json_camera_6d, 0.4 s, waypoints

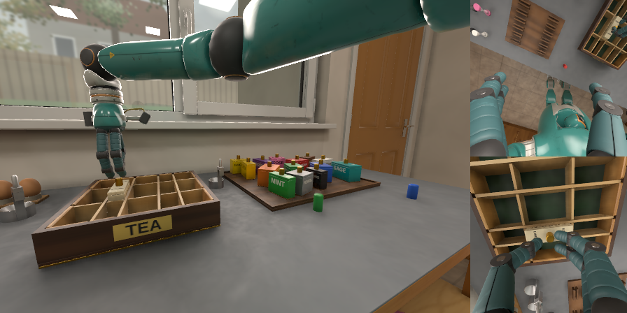R -273 31 407, 6 99 13, 36 10 -93, 18, tips 0 -18 145, 12 17 147, -12 17 146. L -378 -220 36, 0 99 16, 69 -12 71, 126, tips 0 75 145, 12 -74 147, -12 -74 147. Base. Head -46 9. Camera 205, 0 -99 -16
{"right": {"position": [-0.273, 0.031, 0.407], "rotation": [0.930, -0.103, 0.353, 0.363, 0.095, -0.927], "gripper": 0.018, "thumb": [0.000, -0.018, 0.145], "index": [0.012, 0.017, 0.147], "middle": [-0.012, 0.017, 0.146]}, "left": {"position": [-0.378, -0.220, 0.036], "rotation": [-0.719, -0.110, 0.686, 0.695, -0.115, 0.710], "gripper": 0.126, "thumb": [0.000, 0.075, 0.145], "index": [0.012, -0.074, 0.147], "middle": [-0.012, -0.074, 0.147]}, "base": [0.000, 0.000, 0.000], "head": [-0.801, 0.161]}

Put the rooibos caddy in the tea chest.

{"right": {"position": [-0.213, -0.002, 0.432], "rotation": [0.930, -0.104, 0.353, 0.363, 0.094, -0.927], "gripper": 0.018, "thumb": [0.000, -0.017, 0.145], "index": [0.012, 0.018, 0.147], "middle": [-0.012, 0.017, 0.146]}, "left": {"position": [-0.378, -0.221, 0.036], "rotation": [-0.719, -0.112, 0.686, 0.695, -0.116, 0.709], "gripper": 0.126, "thumb": [0.000, 0.075, 0.145], "index": [0.012, -0.074, 0.147], "middle": [-0.012, -0.074, 0.147]}, "base": [0.000, 0.000, 0.000], "head": [-0.801, 0.161]}
